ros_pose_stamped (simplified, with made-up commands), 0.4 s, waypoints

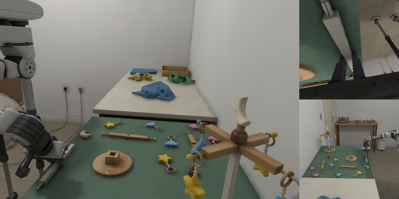R 597 -253 19, -10 56 -82, -99 -17 0, 15. Base. Camera 1032 -778 456, -21 93 -30, 97 23 5
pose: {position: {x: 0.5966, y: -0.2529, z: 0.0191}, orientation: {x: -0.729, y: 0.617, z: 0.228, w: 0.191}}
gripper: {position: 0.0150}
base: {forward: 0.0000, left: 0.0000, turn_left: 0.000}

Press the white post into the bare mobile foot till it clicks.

pose: {position: {x: 0.6188, y: -0.2408, z: 0.0932}, orientation: {x: -0.844, y: 0.502, z: 0.075, w: 0.172}}
gripper: {position: 0.0003}
